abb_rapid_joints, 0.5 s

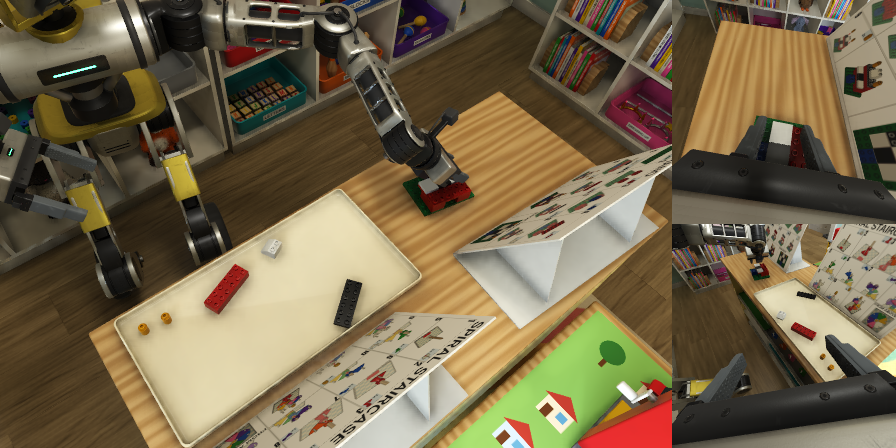R joints 55 33 -25 134 -98 87 -1, 362 -43 238, 31 76 -57, 95 -25 19, 110. L joints 86 68 -95 72 -135 87 99, 467 640 66, 0 73 -69, 100 -1 0, 48. Torso joints 269. Camera 973 78 902, -48 27 -83, 44 90 4
T_ROB_R: MoveAbsJ [55.3,33.4,-24.6,133.8,-97.9,87.4,-1.2], vmax, fine, tool0;
T_ROB_R: g_MoveTo 110.0;
T_ROB_L: MoveAbsJ [86.4,67.7,-95.3,71.9,-135.1,86.8,98.6], vmax, fine, tool0;
T_ROB_L: g_MoveTo 47.6;
Set_torso [268.9];

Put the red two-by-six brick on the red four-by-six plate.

T_ROB_R: MoveAbsJ [55.0,33.5,-24.6,134.0,-98.1,87.3,-1.3], vmax, fine, tool0;
T_ROB_L: MoveAbsJ [88.5,70.7,-93.4,90.5,-134.1,92.6,99.4], vmax, fine, tool0;
T_ROB_L: g_MoveTo 110.0;
Set_torso [270.3];
